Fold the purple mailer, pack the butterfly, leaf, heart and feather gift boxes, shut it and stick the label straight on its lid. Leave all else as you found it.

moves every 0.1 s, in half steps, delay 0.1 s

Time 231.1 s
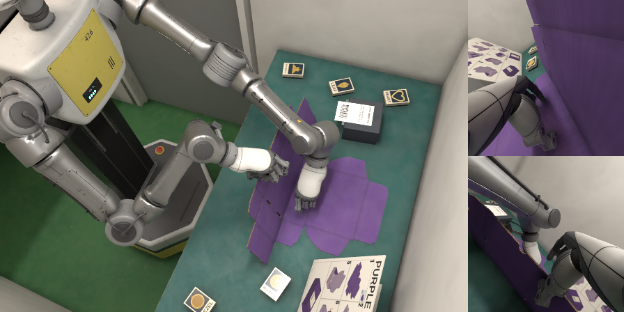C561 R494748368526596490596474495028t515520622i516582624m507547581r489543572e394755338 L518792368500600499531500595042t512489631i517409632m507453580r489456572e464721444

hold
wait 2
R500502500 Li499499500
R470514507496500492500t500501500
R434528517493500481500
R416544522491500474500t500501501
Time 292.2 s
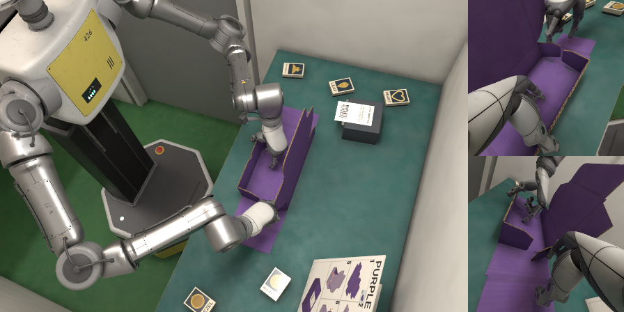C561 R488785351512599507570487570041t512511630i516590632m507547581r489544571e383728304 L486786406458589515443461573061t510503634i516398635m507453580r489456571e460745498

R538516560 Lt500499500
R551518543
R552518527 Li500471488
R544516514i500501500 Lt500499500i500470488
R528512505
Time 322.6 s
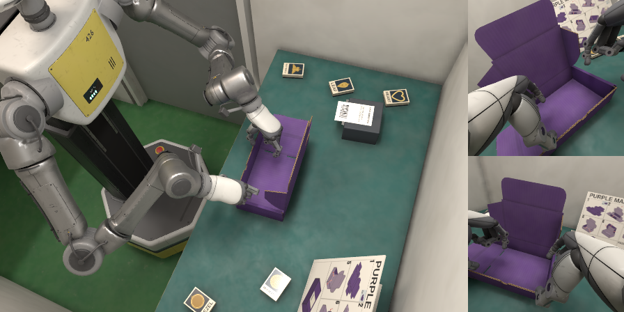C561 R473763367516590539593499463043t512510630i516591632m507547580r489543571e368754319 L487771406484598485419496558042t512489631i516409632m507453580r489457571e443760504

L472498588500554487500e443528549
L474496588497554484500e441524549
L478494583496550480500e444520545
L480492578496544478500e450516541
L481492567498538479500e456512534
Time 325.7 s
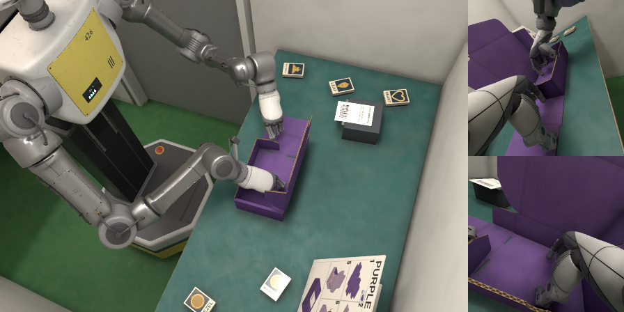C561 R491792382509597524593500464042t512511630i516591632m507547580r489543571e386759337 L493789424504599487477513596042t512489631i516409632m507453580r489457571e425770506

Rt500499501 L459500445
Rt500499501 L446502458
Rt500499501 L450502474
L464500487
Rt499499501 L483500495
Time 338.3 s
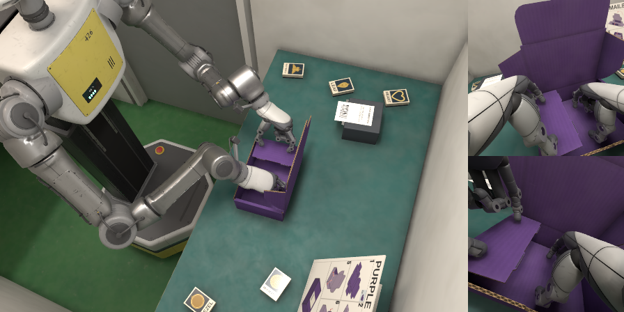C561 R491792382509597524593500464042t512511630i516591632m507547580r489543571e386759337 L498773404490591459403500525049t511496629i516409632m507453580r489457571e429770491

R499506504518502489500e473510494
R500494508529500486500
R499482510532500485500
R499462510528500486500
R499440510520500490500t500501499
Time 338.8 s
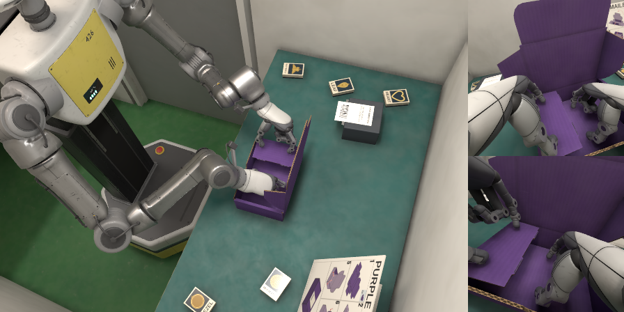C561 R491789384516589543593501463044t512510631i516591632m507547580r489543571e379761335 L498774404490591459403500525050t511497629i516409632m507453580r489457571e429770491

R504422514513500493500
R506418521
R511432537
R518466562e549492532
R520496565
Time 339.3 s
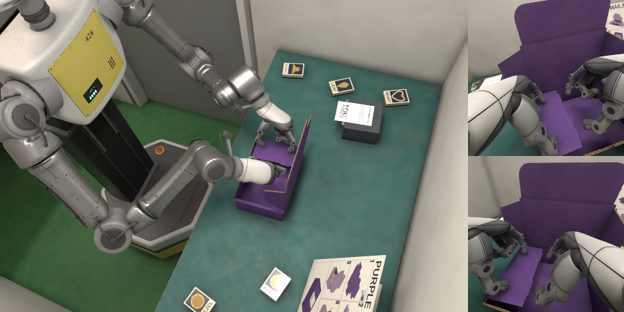C561 R494771391520585550593500463043t512510630i516591632m507547580r489543571e387758337 L498774404490591459403500525049t511496629i516409632m507453580r489457571e429770491

R513516544
R505526525
R501530511
R500526506 L500494506t500497500
R499514504 L504480520t501494501
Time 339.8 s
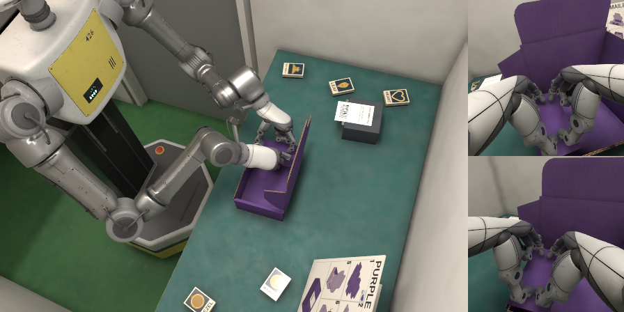C561 R496775400519585549593500464042t512511630i516591632m507547580r489543571e389760343 L498774404490591459403500525049t511496629i516409632m507453580r489457571e428770491

L511474539
L520484563t501496501
L522506570
Rt500500501 L516532555
L507548530
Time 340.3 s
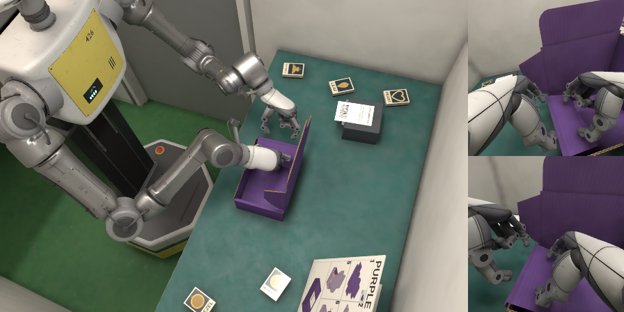C561 R497777400519585549593500464042t512511630i516591632m507547580r489543571e388760343 L502771416490591459403501525043t512490630i516409632m507453580r489457571e429769499

L497550501
Rt500499500 L492540485
L489522476
R498504499 L491508476
R495512494t500499500 L491498481
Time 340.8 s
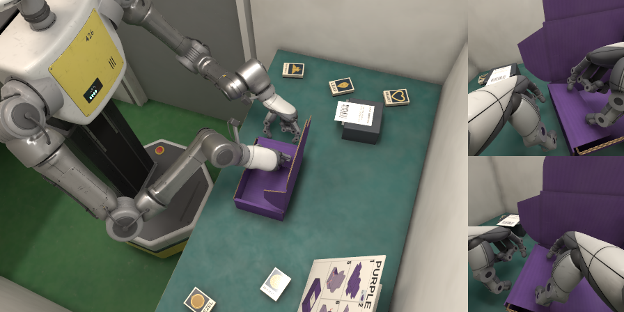C561 R497777400519585549593500464042t512511631i516591632m507547580r489543571e388760343 L502782416490591459403501525043t512490630i516409632m507453580r489457571e424771501

R496520492 L493496487
R497526497 L496500492
R499530504t500499500 L497504495
R501532509 L499508497
R502532513 L499514497
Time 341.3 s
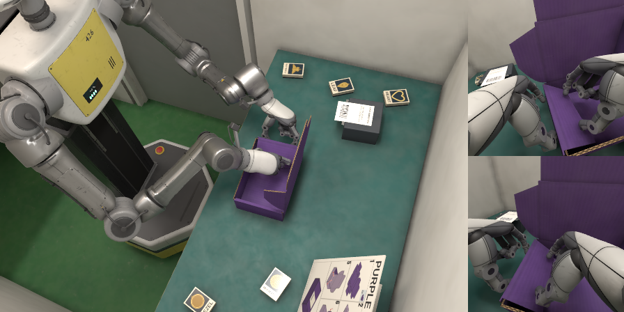C561 R496783400519585549593500464043t512511630i516591632m507547580r489543571e386762345 L501783413490591459403501525043t512490630i516409632m507453580r489457571e424772499

R503528518 L498518499
R504524520e505504516 L496520499
R505520518 L496522499
R503514516 L497520497t500500501
R501508517 L496516492
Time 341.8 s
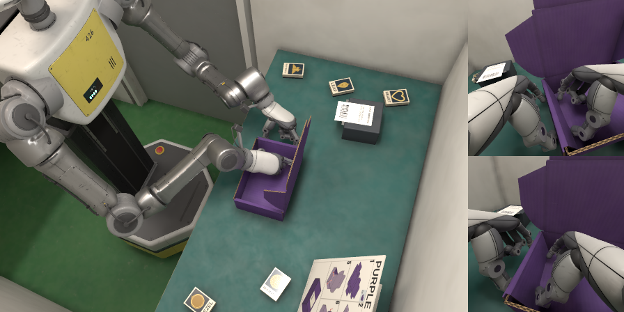C561 R498790403519585549593500464043t512510630i516591632m507547580r489543571e386763348 L501788414490591459403501525043t512490630i516409632m507453580r489457571e422772499

R503506518 L493512487
R504504520 L493506483
R505502523 L491502482
R505500525 L493500483
R504500520t500501500 L492500485
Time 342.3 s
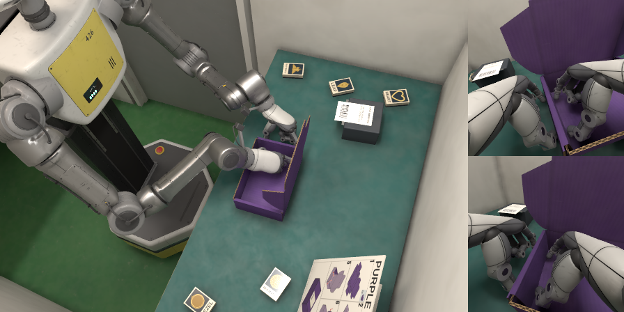C561 R499791406518585549594501465043t512510630i516591632m507547580r489543571e388763350 L501790413490591460404501526043t512490631i516409632m507453580r489457571e422773498

R502498513
R502498513 Lt500499499
hold
hold
R498498506 L495498496
R496498499t500502501 L497498503
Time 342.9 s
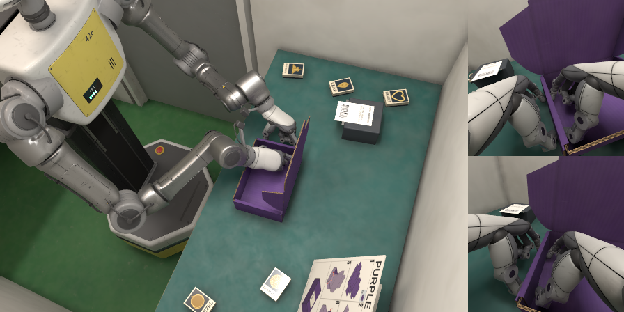C561 R499791407518585549594500465043t512510630i516591632m507547580r489543571e388763350 L501790412490591460404501527043t512490630i516409632m507453580r489457571e422773499

R495498490 L501496509
R494498486 L502488513
R495498490 L501454511511498497500
Rt500499499 L499422502523500493500
L497416489528500490500
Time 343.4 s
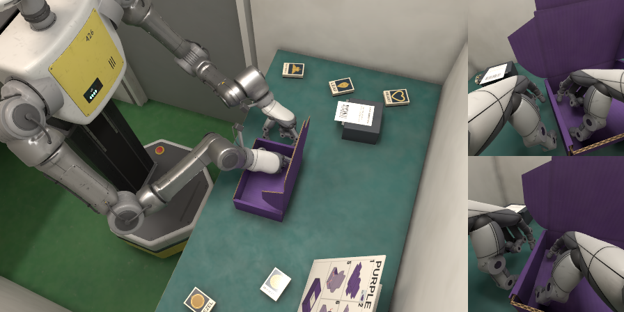C561 R498791405519585549593500464042t512511631i516591632m507547580r489543571e386764349 L501784415492593464403501525042t512489630i516409632m507453580r489457571e423772499

L492432479528500490500e562470463
L488462471526500491500
L489490469521500494500
L492508479511500497500
R498498499 L494516492504500499500
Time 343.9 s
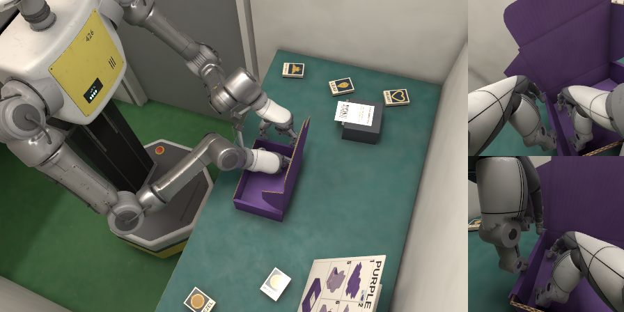C561 R498791405519585549593500464043t512511630i516591632m507547580r489543571e386764349 L500774409499599485403503525042t512489630i516409632m507453580r489457571e435766489

L496518501
L497520501
L500520500t500502501
hold
Lt499503502
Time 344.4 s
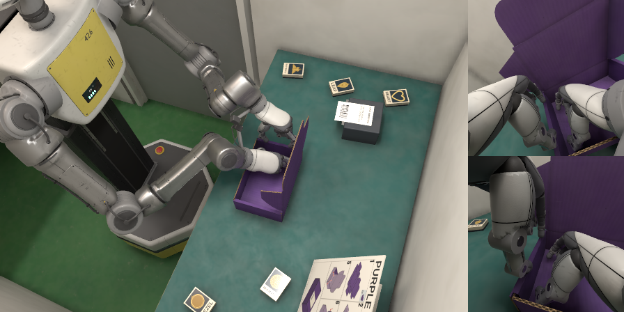C561 R498791405520585549593500464043t512511630i516591632m507547580r489543571e386764349 L499775409497599486403501525041t513488630i516409632m507453580r489457571e435766489

Lt499504502
hold
hold
hold
R501498498 Lt499504501
hold
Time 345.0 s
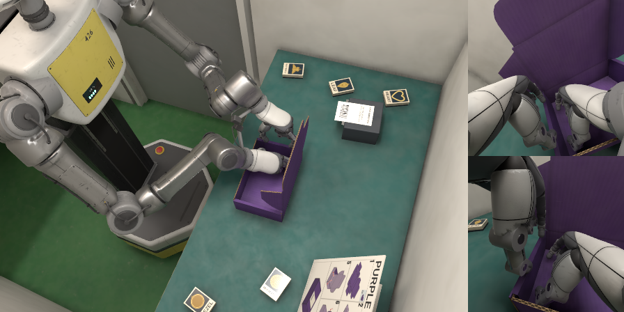C561 R498791405520585549593500464043t512511630i516591632m507547580r489543571e386764349 L500774409497599486403501525041t513488630i516409632m507453580r489457571e436766488

hold
hold
R484490464491500503500 L500494508492502498500t499505501
R471482426481502507500e491480443 L502472515485502500500
R467484412474502509500 L512464529472502504500t500502500
R467492416472500510500 L520470544461504511500t500498499
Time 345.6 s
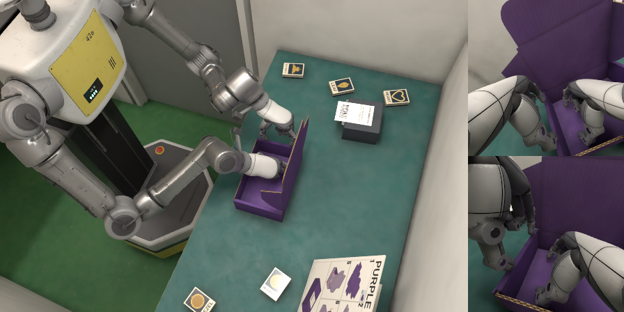C561 R495789396518588544593500463043t512511630i516591632m507547580r489543571e385762343 L500772410496598482403501526045t512493631i516409632m507453580r489457571e435766490

R473502431472500510500 L526482556456506513500t501497499
R480514443476500509500 L530486558453504515500
R489524467486500506500 L533488556453504515500
R495528488 L536490547456504513500
R496520499498500499500 L549492517465502510500
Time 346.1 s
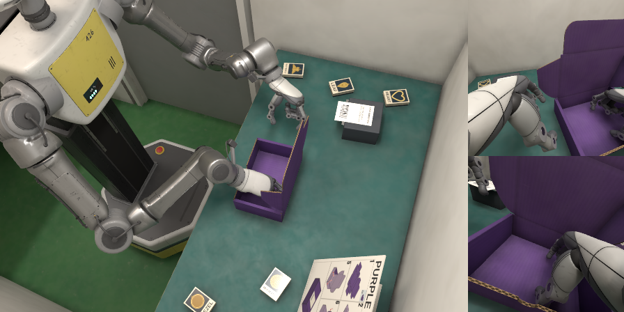C561 R489792379511596524593498463043t512510630i516591632m507547580r489543571e383758334 L507767422483583446405500530043t512490630i516409632m507453580r489457571e430768504

L557496484479500508500
L535500456491500503500
L496502444
Rt500499501 L459498462505500497500
L439498487508500496500
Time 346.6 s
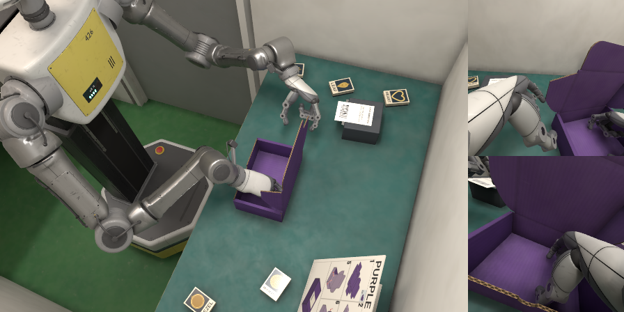C561 R489792379510597524593500463042t512511630i516591632m507547580r489543571e383758334 L514765416477571433405500532043t512490630i516409632m507453580r489457571e432767500

L433500492504500493500
Rt499499501 L435502482504500489500
L444506464501500477500i501505500
Rt499498502 L459510451498500468500i502506501
L474512444495500463500i502507501e456516493
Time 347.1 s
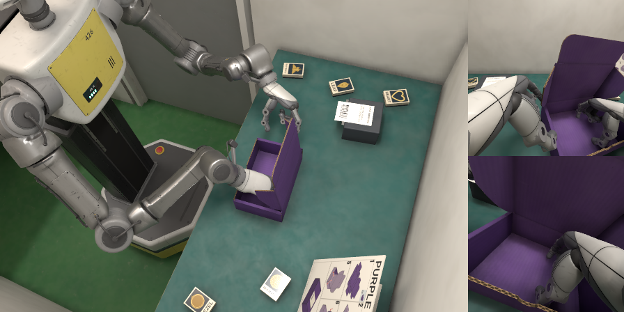C561 R489792379510597524593500463042t512511630i516591632m507547580r489543571e384758334 L501766413486575435405509530045t512490630i514405631m507453580r489457571e421773499

L489512440495502463500i503507501e483506507
L508512442495502469500i503505500e506498500
L524508445496500480500e515496478
L530504457i501499500
L527500473499500496500i500497500
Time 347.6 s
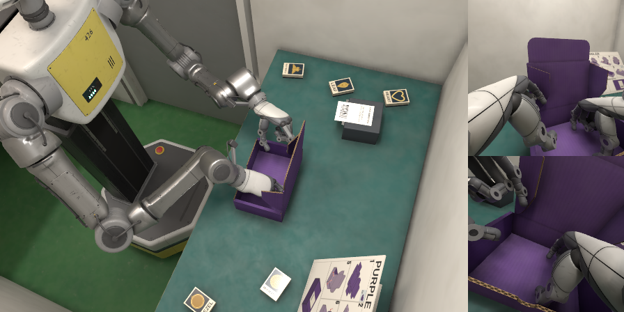C561 R489792379510597524593500463042t512511631i516591632m507547580r489543571e384758334 L501769398508573433411536529040t512490630i517414632m507453580r489457571e416775497

L516500488i500496500
Li500495500
Li500494500
Li499494500
Rt499497500 Li499494500
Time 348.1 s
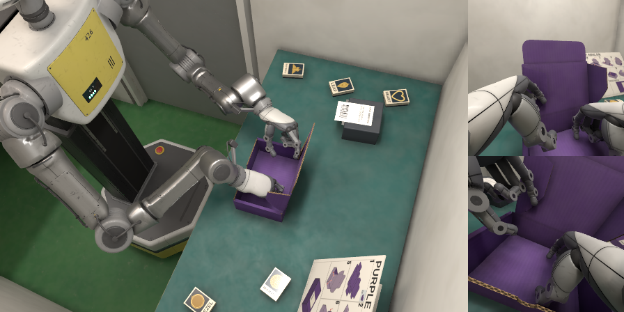C561 R489792379510597524593500463042t512511631i516591632m507547580r489543571e384758334 L505769395509573432412538529041t512490630i517412632m507453580r489457571e419774493

hold
Li499495500
hold
Li499495500
L499500502
L482500517i499495500
L462498534501500503500
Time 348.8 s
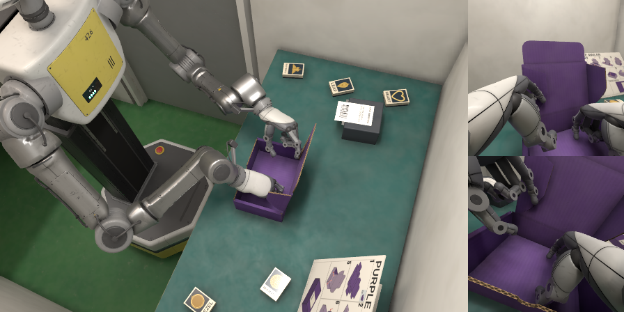C561 R489792379510597524593500463042t512511630i516591632m507547580r489543571e384758334 L504769395509573432412538529043t512490630i516409632m507453580r489457571e419774494

L455494544502502513500
Rt499497502 L456492547502502526500
L448492551503502530500i499500500
L440492550504502526500i500501500
L458494533503502516500i501503500
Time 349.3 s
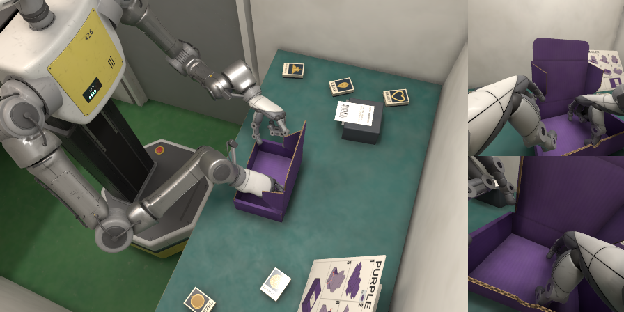C561 R489792379510597524593500463043t512511631i516591632m507547580r489543571e384758334 L493767406498574433408524530045t512490630i515405632m507453580r489457571e414775504

L484496512502502507500i501503500
hold
hold
Li500501500
hold
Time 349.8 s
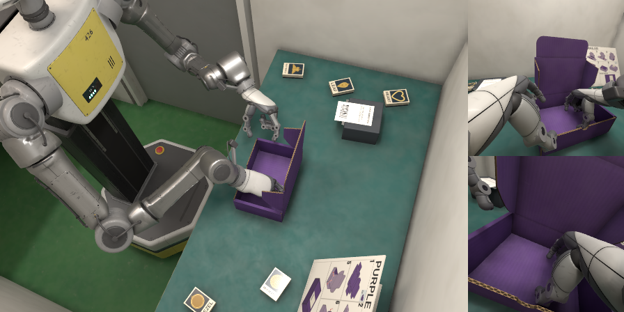C561 R489792379510597524593500463042t512511631i516591632m507547580r489543571e384758334 L487767411492575434406517531043t512490630i516408632m507453580r489457571e412774508

R496512499t499497500 L501498504501500503500
R494476500e499494489 L508492521512496508500
R489436501e508484482 L515486538521492513500
R487406502t500500499e517476480 L517484547526490512500
R481406500498498499500t500502499e519476479 L516488555526492510500
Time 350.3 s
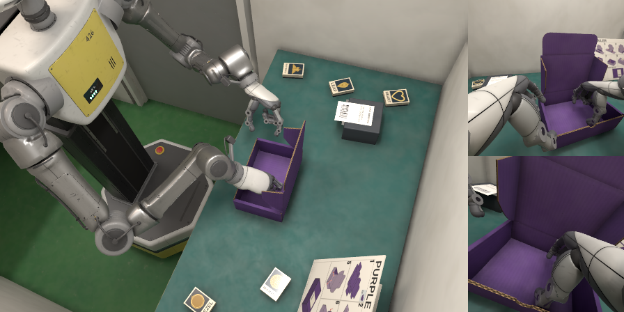C561 R488781379511597523593498463045t512508631i516591632m507547580r489543571e385755331 L490765418489582444404506528043t512490630i516409632m507453580r489457571e420772510

R462416494496498501500e510478476 L522496563526494504500
R444428485491500501500e495480469 L527504569526496498500
R431438478488500505500t500501500 L528510572527498494500
R431448478490500505500 L525512569525500493500
R456468488 L516508543516500495500
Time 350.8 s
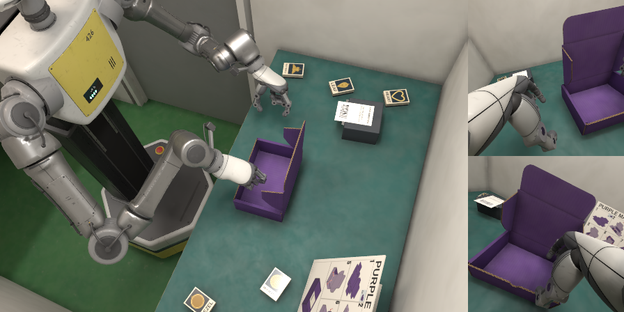C561 R476764375510598517593497463043t512510630i516591632m507547580r489543571e384751325 L496767435491592462403501525043t512490630i516409632m507453580r489457571e426767517

hold
hold
hold
hold
hold
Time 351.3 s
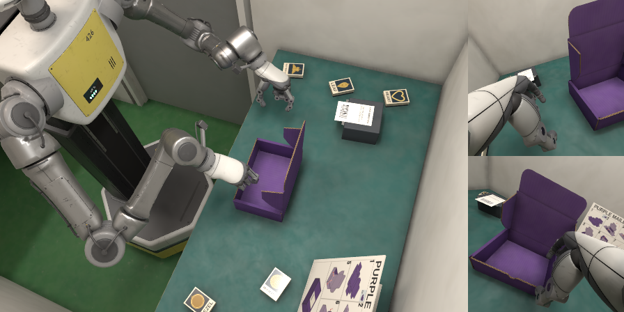C561 R472761374509598516593498463042t512511630i516591632m507547580r489543571e383750323 L498768439493594467403501525043t512490630i516409632m507453580r489457571e427765521

R496498501 L496498501
R496498501 L496498501
R496498501
L497498501
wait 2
R488506479
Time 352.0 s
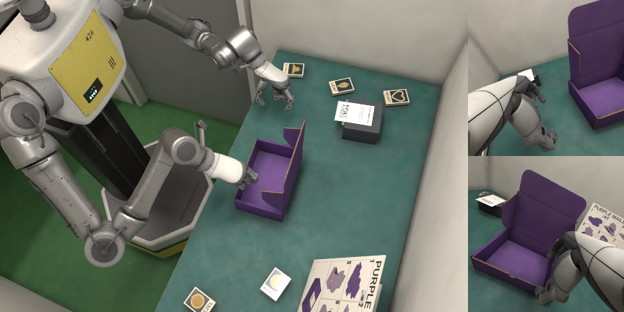C561 R472761374509598516593498463042t512511630i516591632m507547580r489543571e383750323 L498767439493594467403502525043t512490630i516409632m507453580r489457571e427765521

R471516447503500499500
R466520420507500498500
R472516408509500497500
R481510402512500495500e418478447
R485510401514500494500e421472450
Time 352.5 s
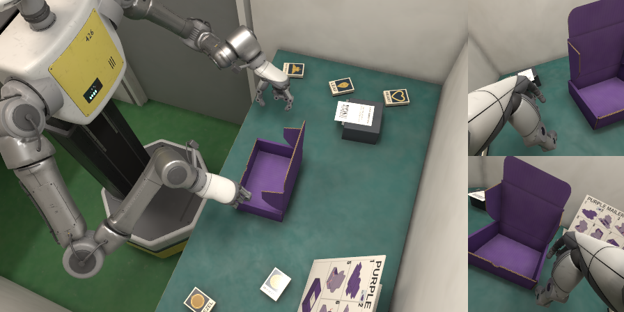C561 R466765357510597521593498463042t512511630i516591632m507547580r489543571e364748311 L498767439493594467403502525043t512490630i516409632m507453580r489457571e427765521

R485510401514500496500
R484508403512500495500
R489504429508500494500
R493502468
R497500495
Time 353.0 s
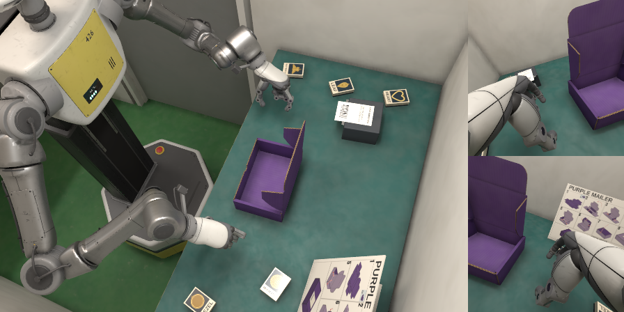C561 R463767335514594531593498464042t512511630i516591632m507547580r489543571e350742304 L498767439493594467403502525043t512490630i516409632m507453580r489457571e427765521

hold
hold
hold
R497496501 L497496501
R499488502e504488501 L497488501e502486501
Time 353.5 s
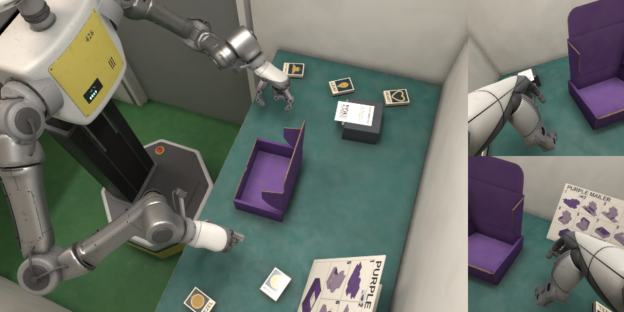C561 R463767334514594531593498463042t512511630i516591632m507547580r489543571e349742303 L498767439493594467403502525043t512490630i516409632m507453580r489457571e427765521

R499472502e504472501 L497472501e502470501
R499456502e504460499 L499458502e504458499
R497448503e505456497 L497448501e507456498
R497446501e507454498 L497446501e508456496
R497452501e504458499 L499454502e505456497
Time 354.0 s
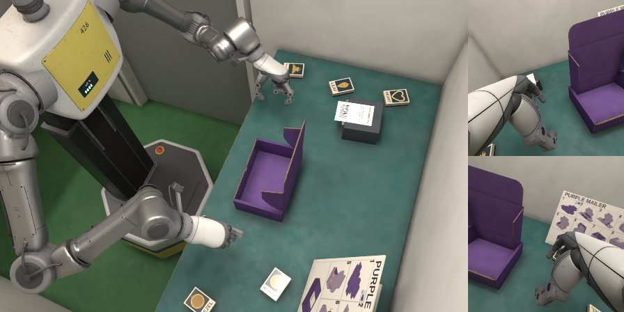C561 R463756335514594531593498463042t512511630i516591632m507547580r489543571e350732303 L498756439493594467403502525043t512490630i516409632m507453580r489457571e428755521

R497458501e504460501 L499458502e503458499
R499462502e504460501 L497460501e501460498
R499468502e503462503 L497466501e496460499
R497482501e501476504 Le494472500
R497494501
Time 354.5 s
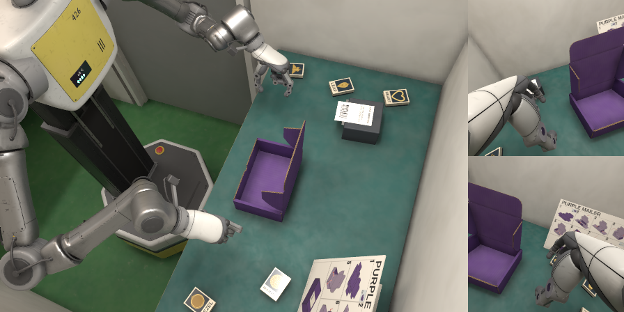C561 R463748334514594531593498463042t512511630i516591632m507547580r489543571e349722303 L498748439493594467403502525043t512490630i516409632m507453580r489457571e427745521

hold
hold
L500496500
hold
B505500500
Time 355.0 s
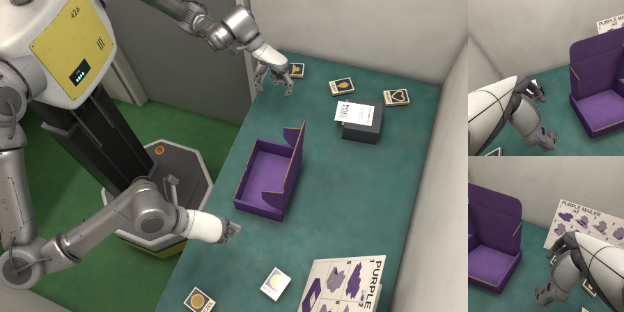C561 R463748334514594531593498463042t512511630i516591632m507547580r489543571e349722303 L498748439493594467403502525043t512490630i516409632m507453580r489457571e427745521

B516500500
B530499500
R507504498501500503500 B540499500
B545499500
B546500500
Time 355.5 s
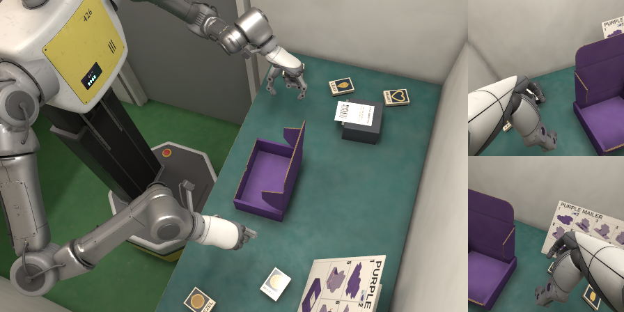C561 R476748329514594531593499463042t512511630i516591632m507547580r489543571e360722299 L510748433493594467403502525043t512490630i516409632m507453580r489457571e438745517

B541500500
B532500501
B520499501
hold
hold
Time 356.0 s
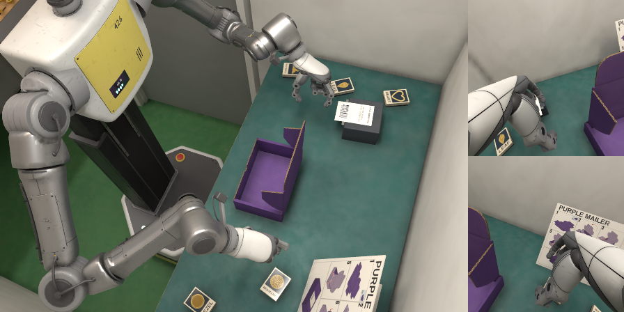C561 R492748323513594531593499464042t512511630i516591632m507547580r489543571e377722292 L527748427493594467403501525043t512490630i516409632m507453580r489457571e455745510

hold
hold
hold
hold
hold
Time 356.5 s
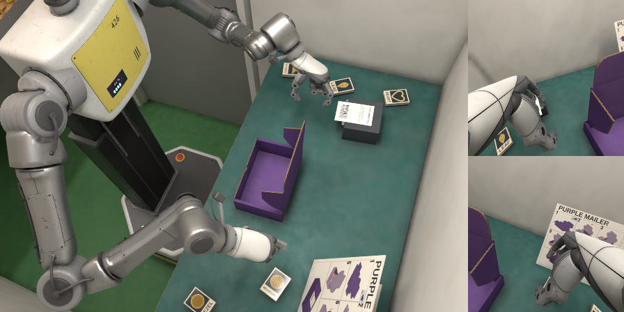C561 R492748323513594531593499464042t512511630i516591632m507547580r489543571e378722292 L526748427493594467403502525043t512490630i516409632m507453580r489457571e455745510

hold
hold
Lt500501501i501498501m500500502
Lt499506503i503493503m499498516
Lt498512504i505488504m498484539
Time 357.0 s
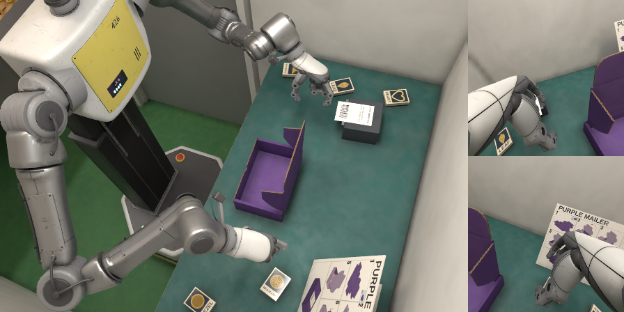C561 R491748323513594531593499464042t512511630i516591632m507547580r489543571e378722292 L526748427493594467403502525044t512490631i517407633m507453582r489457571e455745510

Lt497517502i506483502m499451550
Li506490501m501439537
Lt499508499i505493499m502456515
Lm502476501
hold
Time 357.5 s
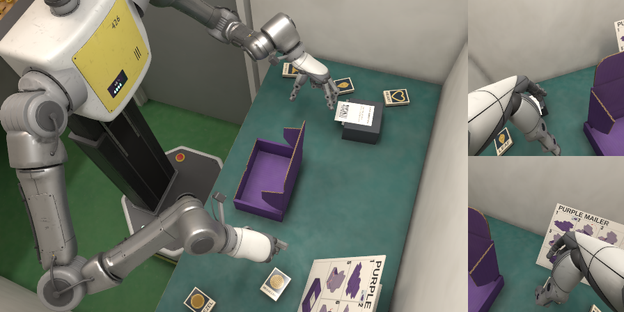C561 R491748323513594531593499464042t512511630i516591632m507547580r489543571e378722292 L526748427493594467403502525101t509509633i525389635m507394636r489457571e455745510

Lt500498500i500501500m500497500
L492506527500482500500m500501500
L481516561500456500500i499500500m500501500
L472520581500442500500t500498500i500502500m500504500
L470522589502438501500t500495501m500502500
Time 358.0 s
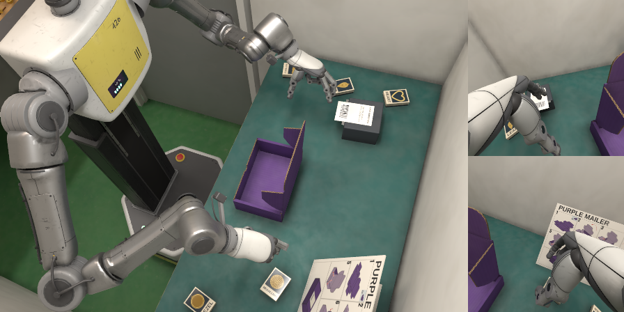C561 R492748323513594531593499464042t512511630i516591632m507547580r489543571e378722292 L524750435500594466400501505102t509507633i525389635m507389635r489457571e449748511

L472522588501436503500t500498500i500501500m500501500
L475522586501436503500t501496500i500502500m500503500
L475524586502436501500t501496500i500505500m500505500e440518483
L475524586504436501500t501496500i500505500m500505500e447516481
L475524586503436503500t501496500i500504500m500505500e455514476
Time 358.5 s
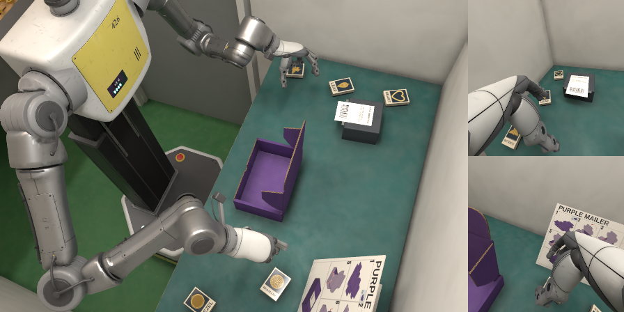C561 R492748323513594531593499464042t512511630i516591632m507547580r489543571e378722292 L518756459517594471414500449090t510501634i525395636m507395635r489457571e429755508

L473522586501436503500t501496500i500504500m500505500e460512473
L474524584502438501500t501496500i500504500m500505500e465512472
L476526585504438501500t501496500i500504500m500505500e473510473
R499498502 L477534581503442503500i500504500m500504500e477506474
L479542575501446503500t500494500i500502500e477504478
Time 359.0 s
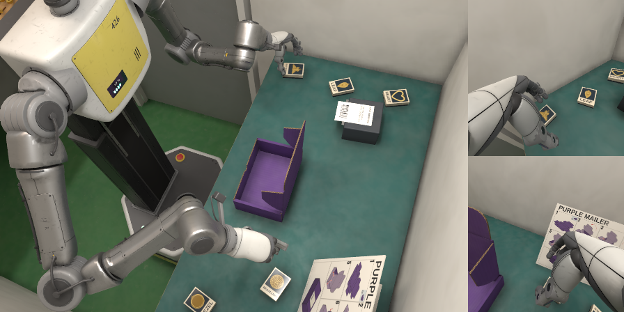C561 R491748323513594531593499464042t512511630i516591632m507547580r489543571e378722292 L511764483529595486459499409076t511495634i525402636m507403635r489457571e416758500

L481556567502454501500t501488500i500505500m500505500r500500497
L484568558502464501500t500500501i500501500m500501500r500499500
L490554539502478501500t499503500i500501500r500500501
L495524517
hold
